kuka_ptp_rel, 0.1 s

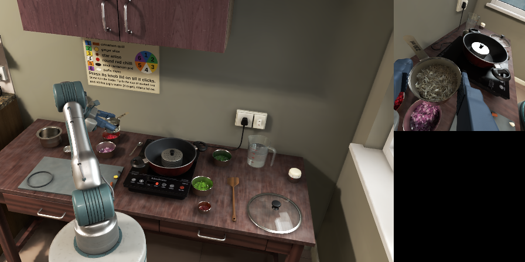R joints -10 44 82 -51 83 -50, 630 -91 214, -13 -81 -57, -99 16 0, 82. Torso joints 118. Base. Camera -858 -83 1142, 81 -24 -54, -26 -97 5

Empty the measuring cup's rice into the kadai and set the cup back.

PTP_REL {A1 1.52, A2 -0.94, A3 1.89, A4 0.69, A5 0.15, A6 1.64}
GRIP(61.7)
